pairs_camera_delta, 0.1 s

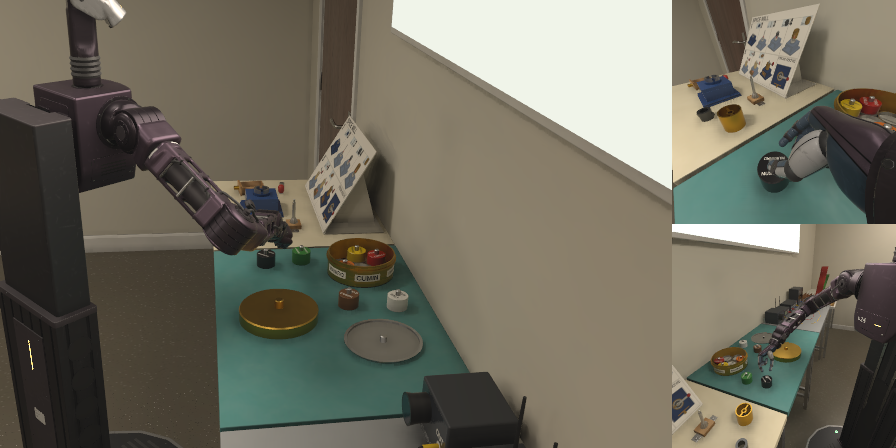R -182 46 1902, -47 46 75, 76 -22 61, 12, tips 13 22 105, 13 57 105, 5 36 62, -9 34 55, -18 33 50. Base. Camera 883, 5 -92 -40

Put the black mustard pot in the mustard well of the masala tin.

position x=-1 y=+2 z=+3 grip=+1 thumb thumb_x=+0 thumb_y=+0 thumb_z=+0 index index_x=+0 index_y=+0 index_z=+0 middle middle_x=+0 middle_y=+0 middle_z=+0 little little_x=+0 little_y=+0 little_z=+0 | base forward=+0 left=+0 turn_left=+0.0
